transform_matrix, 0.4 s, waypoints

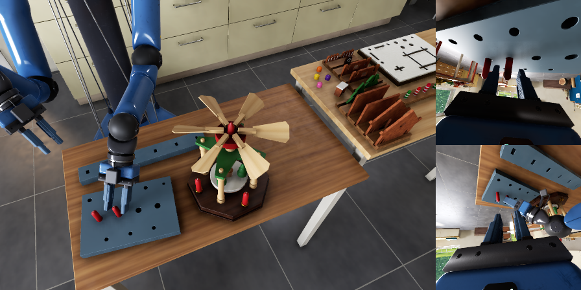R 564 -203 937, 54 35 -77, -54 84 0, 28. L 712 -109 784, 58 -40 -71, 57 82 0, 38. Base. Camera 1143 15 1512, -56 24 -79, 40 92 -1
right matrix: -0.647 -0.541 0.537 0.564 -0.416 0.841 0.346 -0.203 -0.639 0.000 -0.769 0.937; gripper: 0.028
left matrix: -0.587 0.570 0.575 0.712 0.404 0.822 -0.402 -0.109 -0.702 -0.004 -0.712 0.784; gripper: 0.038
base: 0.000 0.000 0.000

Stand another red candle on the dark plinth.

right matrix: -0.646 -0.542 0.537 0.563 -0.416 0.841 0.347 -0.203 -0.639 0.000 -0.769 0.937
left matrix: -0.586 0.570 0.576 0.718 0.404 0.822 -0.402 -0.114 -0.702 -0.003 -0.712 0.776
